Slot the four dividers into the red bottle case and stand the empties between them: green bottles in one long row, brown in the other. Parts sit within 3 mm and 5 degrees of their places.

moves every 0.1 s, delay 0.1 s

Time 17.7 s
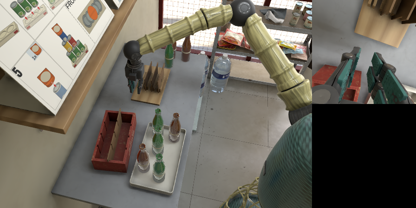C550 R477752492499600499598500478025e593666516

R518501547501503499500e523506520
R517501542e520506517
R514502537500502500500e518506514
R510501527e513505510
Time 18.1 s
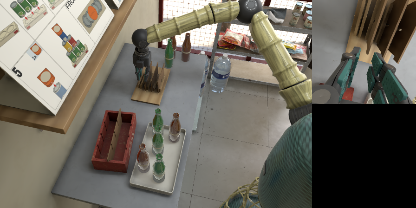C550 R484753512500600500597500475025e602669524

R507500517e507503506
R503500508
hold
hold
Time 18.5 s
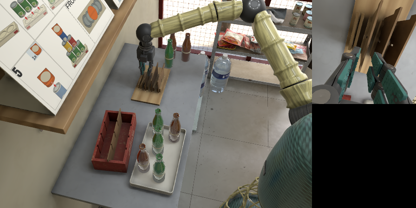C550 R487753519500600499597500475025e604670526

R500499499
R500500499
R500507500
R500515500
R500519500
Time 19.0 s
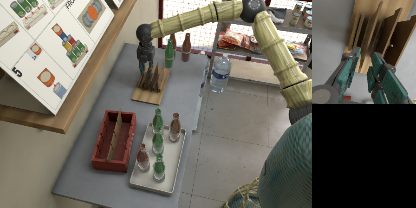C550 R487756519500600500597500474025e604671526

R500518500e497507503
R500512499e498507503
R500508499500500500475e499504501
R500504499e499502500
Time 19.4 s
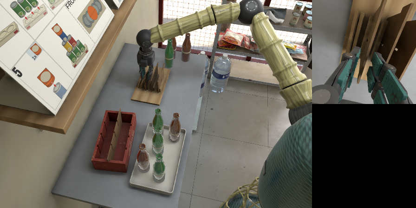C550 R487762519500600500597500474025e603673527

R500502499e500501501
R500501499
hold
hold
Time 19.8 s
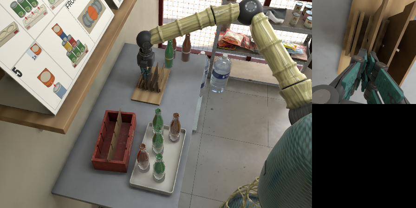C550 R487763519500600500597500475003e602673527

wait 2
R500491499
R500480499
R500466497501499500500e505489496
R499459492501497500500e504487494
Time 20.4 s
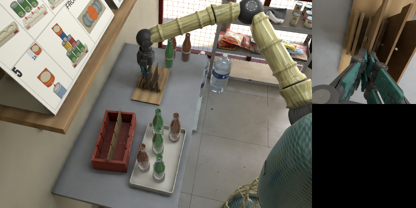C550 R487758519500600500597500475003e604671526

R495465482500492500500e499487491
R492476471500488500500e493490490
R490486464500484499500e488493489
R490490460500482500500e486495489
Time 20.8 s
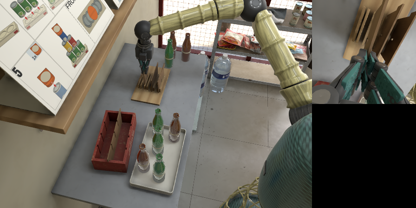C550 R484744510500600500599500488003e601666522

R490491459500482500500e486496488
R490491459500482500500e485497488
R490492460500482500500e485497488
R490492460500482500500e485496487
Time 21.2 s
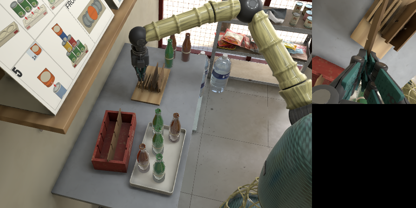C550 R480740492500600500599500517003e595664516

R490491460499482500500e484497486
R490491459499483500500e484497485
R490491459500482500500e483498485
R490492460500482500500e483498485
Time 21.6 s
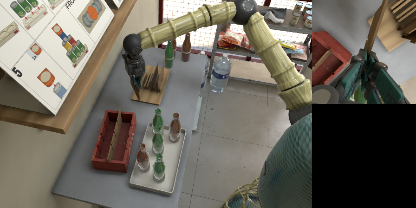C550 R475737474500600500590500543003e588663509

R489492460500482500500e483499484
R489492460500482501500e483499483
R490494460500482501500e483500483
R490496460500482500500e482501482
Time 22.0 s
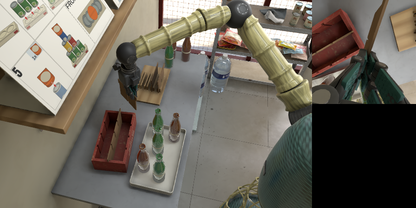C550 R470734457500600500575500566003e580662502

R490498460500482500500e481502481
R490499459499483500500e481503481
R490500460499483500500e481504481
R490500460500482500500e480505479
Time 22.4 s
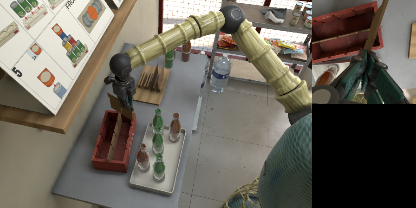C550 R466733439500600500555500584003e571663493

R490501459500482501500e481505479
R490502460500482501500e481505478
R490503462500483500500e481506478
R491504464500484500500e482507479
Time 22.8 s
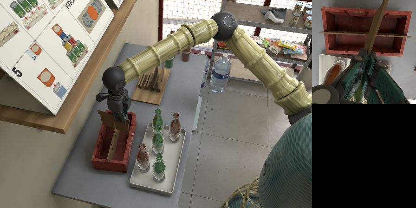C550 R461733422500600500529500596003e562666483

R493504472500488500500
R496503482499492501500
R498501491499496501500
hold
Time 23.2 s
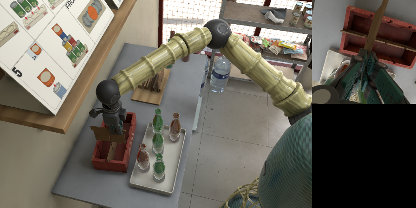C550 R458735411500600500513500599003e558668478

hold
R501499500
hold
hold
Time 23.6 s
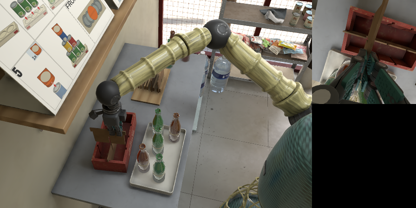C550 R458735411500600500513500599003e558667478

R500500500
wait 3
R500508500500499500500
R501517500501499499500
R501519500e496508501
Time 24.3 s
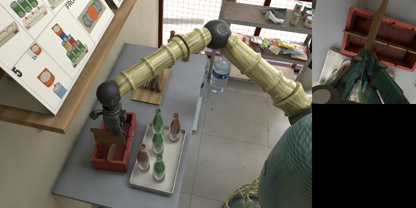C550 R458739411501600500512500599003e557669478

R500515499e497508503
R500512500
R500510500
R500512499
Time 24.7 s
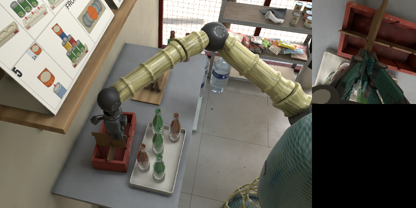C550 R458745411501600501512499599003e556671479

R500516500
R500524500e496511503
R500531500e494515504
R501531500e495513503
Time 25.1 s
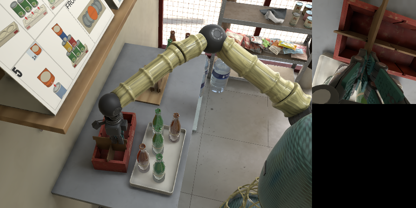C550 R458755411501600501512499599003e554676479

R500524500e496510502
R501516499
R500510500
R500505500
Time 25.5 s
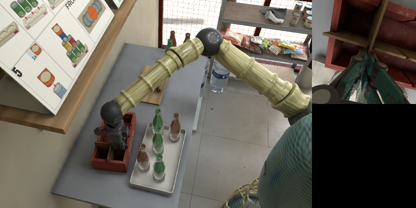C550 R458763411501600501512499599003e552679480

hold
hold
R500500500500500500516
R500499500
hold
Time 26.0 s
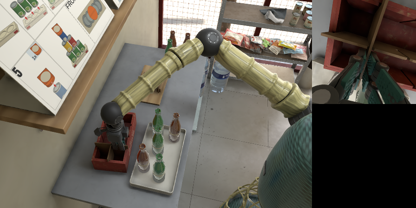C550 R458764411501600500512499599022e552679480

hold
hold
hold
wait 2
R501489500
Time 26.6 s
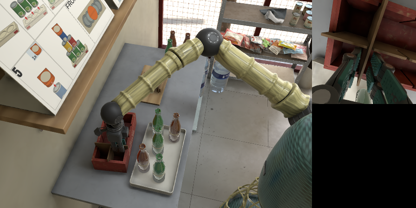C550 R458763411501600501512499599022e553679480

R501479502500501500500
R504474509500504500500e509489506
R507477518500509500500e513489513
R510485530500514500500e518489520
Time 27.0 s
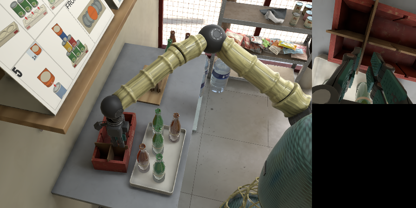C550 R460754415501600501519499598022e557674483

R513494537500517500500e520491524
R513499540500518500500e521493526
R513499540500518500500e522493525
R514500540500519499500e522494523
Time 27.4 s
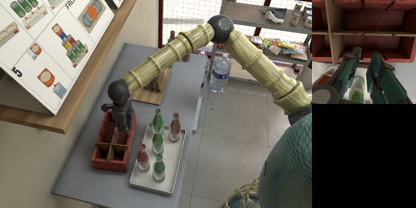C550 R466752432500600500545500589022e566670494

R514499540500519499500e522494522
R514499540500519500500e523495522
R514500540500518500500e523496521
R514500540500518500500e522496520
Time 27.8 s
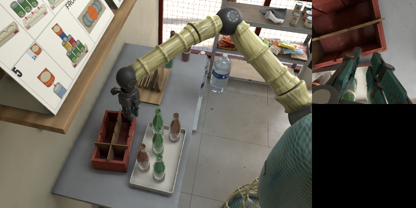C550 R472752450500600500568500573022e577668504

R514500540501519499500e522496519
R514500540501519499500e522497518
R514500539500518500500e522498517
R514500540500518500500e523498517
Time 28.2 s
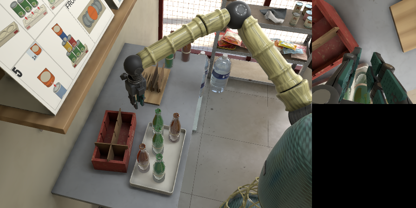C550 R478752468500600500586500551022e587667512

R514499540500519500500e522498516
R513500539501519500500e521499515
R513500539501518500500e521500514
R514499540500518499500e521500513
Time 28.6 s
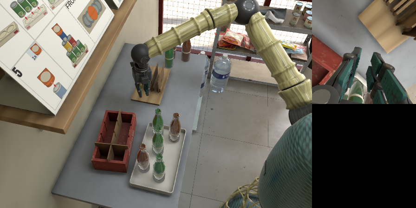C550 R485752486500600500597500524022e597667519

R515500540500519499500e521500513
R514500540501519500500e520501512
R513500539501518500500e519501511
R513501538500518500500e518502511
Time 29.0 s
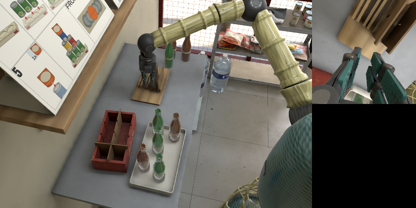C550 R491753504500600500600500496022e606667525

R512501536500517500500e517502510
R510502528501513500500e512502507
R507501518501509500500
R503500508
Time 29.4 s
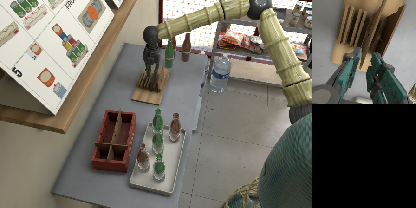C550 R495753516500600500597500475022e612668528

hold
hold
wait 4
R500499498
hold
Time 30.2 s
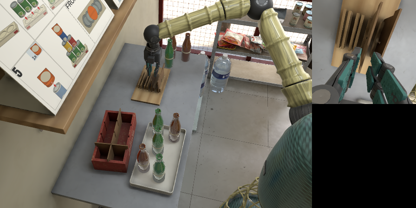C550 R496753517500600500597500475022e612668528

hold
hold
R500508500
R500516500
R500519500
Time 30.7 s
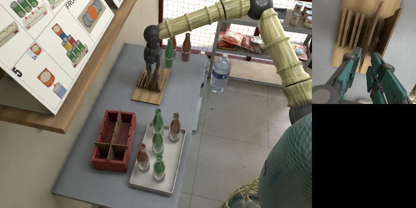C550 R496756517500600500597500475022e611669528

R500517500e496508503
R500513500
R500508500500501500478
R500504499
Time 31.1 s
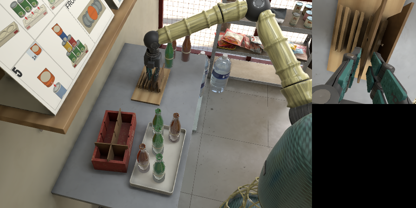C550 R496763517500600500597500475022e610671529

R500502499500500500500
R500501499
hold
hold
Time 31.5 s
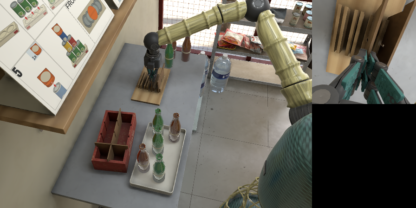C550 R496763517500600500597500474003e610671529

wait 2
R500491499
R500480499
R499466497500499500500e505491497
R498460493500497500500e504489495
